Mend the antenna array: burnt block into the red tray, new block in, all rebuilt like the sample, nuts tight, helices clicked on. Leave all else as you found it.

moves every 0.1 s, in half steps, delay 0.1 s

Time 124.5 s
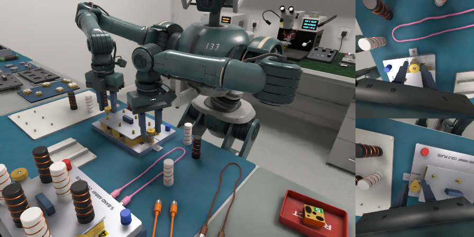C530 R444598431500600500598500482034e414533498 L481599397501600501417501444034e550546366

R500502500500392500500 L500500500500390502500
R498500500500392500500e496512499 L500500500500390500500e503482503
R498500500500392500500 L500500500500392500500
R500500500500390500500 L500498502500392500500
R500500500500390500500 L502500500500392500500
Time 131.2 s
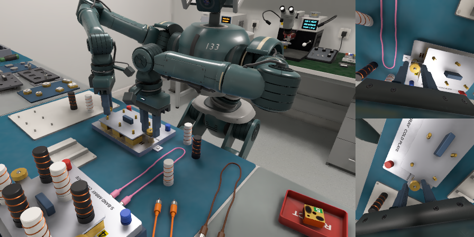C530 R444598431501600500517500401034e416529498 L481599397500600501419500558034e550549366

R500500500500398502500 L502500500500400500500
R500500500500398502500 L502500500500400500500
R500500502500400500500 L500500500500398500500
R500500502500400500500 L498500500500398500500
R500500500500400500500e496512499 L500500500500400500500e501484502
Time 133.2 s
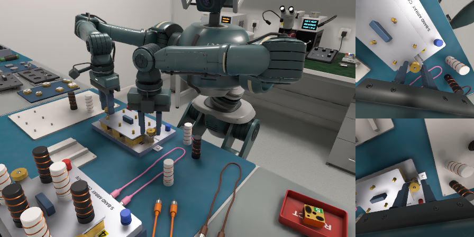C530 R443599431500600500431500573034e411543498 L481599397500600501600500497034e551536369

hold
R500500500500500500466 L500500500500500498466
hold
L500500500500500500500
hold
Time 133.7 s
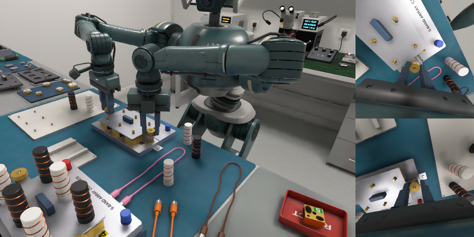C530 R443599430501600500430500571025e411543498 L481599397501600501600499498024e551536369

R500500500500508500500 L500500500500508500500
R500500502502546500500 L500500500500546502500
R500500502500588500500 L500500500500586502500
R500500502500604500500e503484503 L500500500500604500500
R500500502500606500500 L500500500500606500500
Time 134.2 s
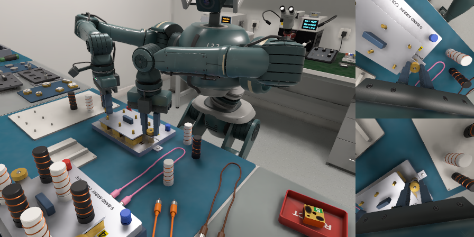C530 R443599431500600500459500591023e411542498 L481599397500600501593500464023e551537368

R500500502500608500500 L500500498500608500500
R500500502500608500500 L500500498500608500500
R500500502500608500500e504486501 L500500498500608500500
R500500502500608500500 L500500498500608500500
R500500500500606500500 L500500498500606500500
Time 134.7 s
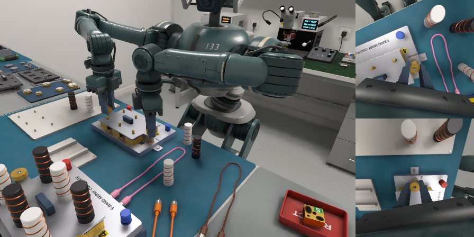C530 R443599431500600500557500582023e412539498 L481599397500600501517501402023e550542367

R500500500500606500500e506484501 L500500498500606500500e501508496
R500500500500608500500 L500500498500608500500
R500500500500608500500 L500500498500608500500
R500500500498608500500e505482503 L500500498500606500500
R500500500498608500500 L500500498500608500500
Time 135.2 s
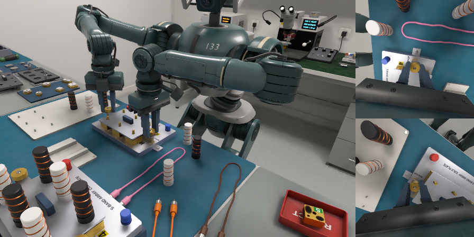C530 R444599431500600501600500495023e413535498 L481599397500600501425500434023e550546366

R500500500500608500500 L500500498500608500500
R498500500500608500500e508482500 L500500498500608500500
R498500500500608500500 L500500498500608500500e500502500
R498500500500608500500 L500500498500608500500
R498500500500610500500 L500500498498608500500
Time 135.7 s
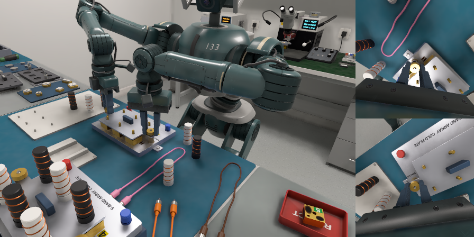C530 R444599431500600500547500412023e415530498 L481600397500600501405499530023e550548366

R498500500500604500500 L500500498498602500500
R498500500500566500500e508484500 L500500498500568500500
R500500500500526500500
hold
hold
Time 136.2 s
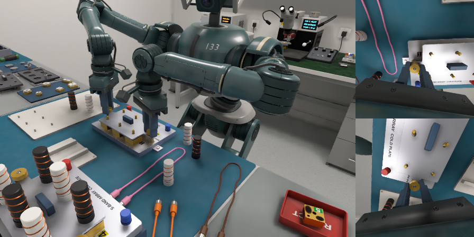C530 R444599431500600500481500402024e417526498 L481599397499600501445499583025e550550365

R500500498500502500513 L502500500499502498513
hold
L500500500500502500500
L500500500
R500498502500502500504 L502496500500500500504
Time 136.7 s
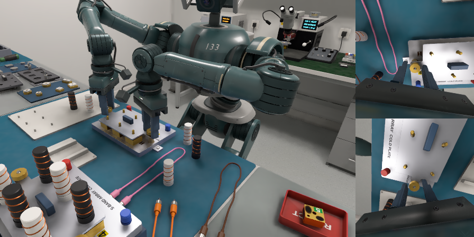C530 R444599430500600500480500402037e417526498 L481599397500600501446499584038e550550365

R500490502 L506480501500494500500
R500482500500494500500 L516462504500488500500
R498474501500460500500 L545458509500482500500
R495468505500424500500 L573464511500478500500
R486468509500404500500 L589480515500476500500
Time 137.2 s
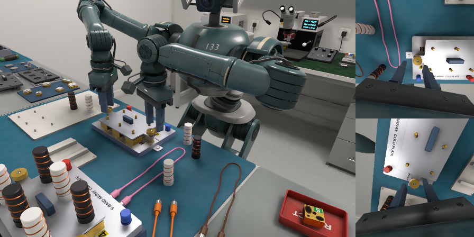C530 R443595431500600500492500400041e417526499 L486593398500600501439499579042e554547365

R476474513500398500500 L592496518500476500500e578494492
R469482517500394500500 L577504514500480498500e564494497
R465488518502394500500 L553504511500486498500
R462496520502394500500 L527502506
R462500520500394500500e489520528
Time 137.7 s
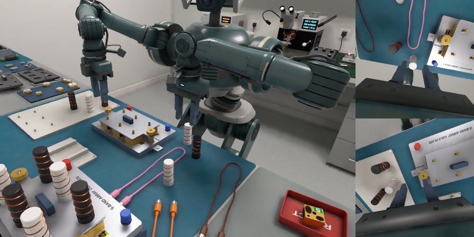C530 R437589435500600500578500437041e414531505 L507590401500600501425499566042e572546363

R462500520500394500500e491518529
R462500520500394502500e492520527
R462500520500394500500e492522525
R462500520500392500500e494518525
R464502520500392500500
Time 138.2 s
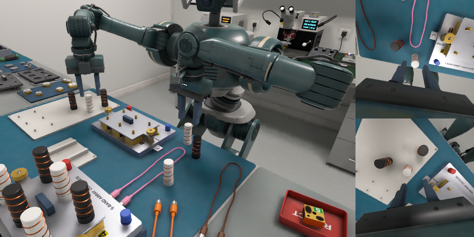C530 R426588440500600500594500533041e411537513 L508590401500600501425499566042e573546363

R464500520502394500500
R462500520502394500500
R463500518500394500500
R463500518500394500500e499510520
R463500518500394500500e500508518
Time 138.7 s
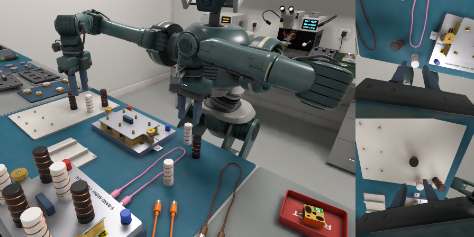C530 R416589446500600501521499598041e410542519 L508590401500600501425500566042e572546363

R465500518500394500500e500510518
R467500519500398500500e500510518
R472500516502416500500e499508512
R481500510502440500500e500504508
R491500504500468500500
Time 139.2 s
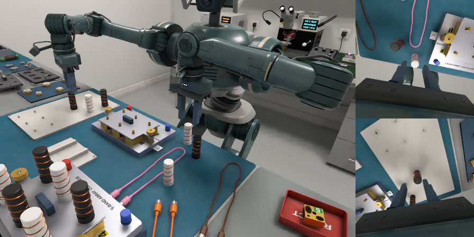C530 R407589451500600501434500575041e410545524 L508590401500600501425500566042e572546363

hold
L500500500
R500500500
R500504500 L500506500
R500528502 L500528500
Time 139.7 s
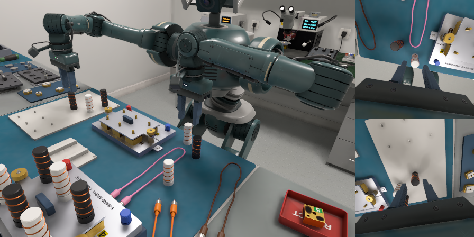C530 R405589451500600501424500565041e410545525 L508591401500600501425500566042e572546363

R500552502 L500550502
R498556501 L499556504
R500550502 L500548502
R500530502 L500528502
R500508500
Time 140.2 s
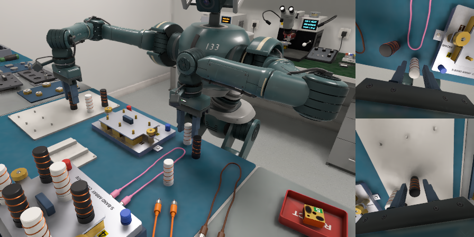C530 R405601452501600501424500565041e409549526 L508603402500600501425500566042e572552362

hold
R500498500500500500460 L500500500500500500460
R500500500500500500460 L500500500500500500460
R500500500500500500461 L500500500500500500460
hold
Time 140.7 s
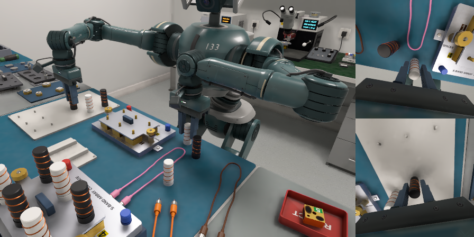C530 R405601452500600501424500565025e409550526 L508603402500600501425500566026e572552362

hold
hold
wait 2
L498480501
L491458504
L471444512e466466504
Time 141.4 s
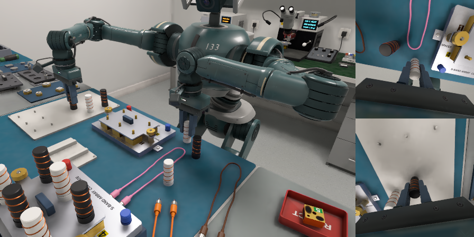C530 R405601452500600501424500565022e409550526 L507600402500600501425499566022e572551362

L448440521e438460510
L430454529e421466514
L418474534e411476520
L411488537e408484525
L411494537e413486531
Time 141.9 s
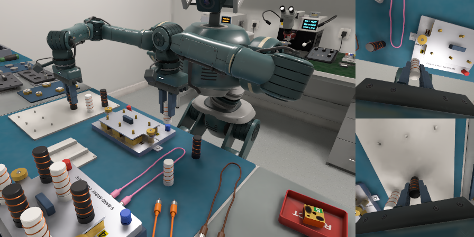C530 R405601452500600501424500565022e409550526 L490589410501600501425500566022e554543366

L411496537e416492535
L416496535e423496537
L434498527
L455500518
L477500509
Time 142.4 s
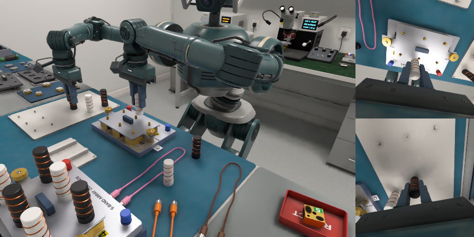C530 R405601452501600501424500565022e409549526 L469588419501600500425500566022e532540376

L493500503
hold
hold
L500506500
L500512500
L500514500
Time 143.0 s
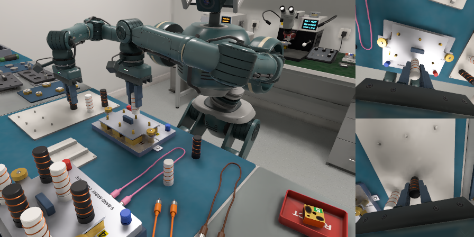C530 R405601452500600501424500565022e409549526 L467588420500600501425500566022e529541377

L500512500
L500516500
L500520500
L500520500
L500520500
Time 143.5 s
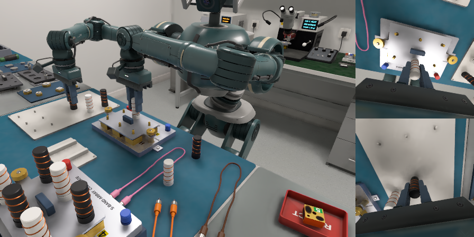C530 R405601452500600501424500565022e409549526 L467593420500600500425500566022e529543377

L500528500
L500532500
L500532500
L500530500
L500524500
L500514500
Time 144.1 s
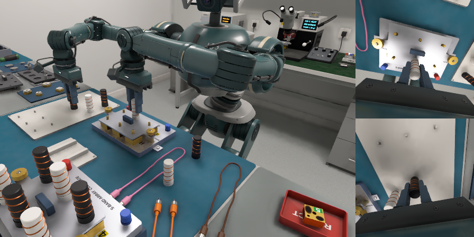C530 R406601452500600501424500565022e409549526 L467593420499600500425499566022e529543377

L500504500
L502496500
L502494500
hold
hold
L500494500500500500520
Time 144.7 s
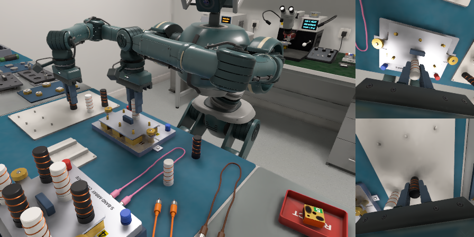C530 R405601452501600501424500565022e409550526 L467593420500600500425499566022e529543377

hold
hold
hold
hold
hold
